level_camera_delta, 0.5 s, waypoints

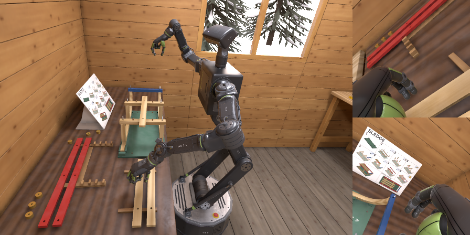R -103 352 1567, 0 100 0, -100 0 8, 34, tips 15 22 125, 24 71 126, 6 72 126, -10 40 66, -22 39 60. L -119 764 748, -1 100 0, 100 1 9, 39, tips 15 -20 125, 24 -74 126, 6 -74 125, -10 -40 66, -21 -39 60. Base. Camera 831, 4 48 87, 100 -7 0

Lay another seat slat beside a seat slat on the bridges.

R500500500500500500501t500500500i500500500m500500500r500500500l500500499 L499545502499499500501t500500500i500500500r500500499l500500500 B500500500
